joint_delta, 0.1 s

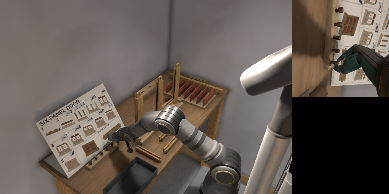R joints -17 49 -21 95 2 -13 -36, 639 -41 41, 32 -55 -77, 87 50 0, 7, tips 13 25 104, 13 53 105, 6 37 62. Torso joints 590. Base. Camera -64 662 979, 48 -67 -56, -81 -58 0

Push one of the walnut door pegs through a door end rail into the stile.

R500500500500500500500496t500503500i500496500m500500500 B500500500
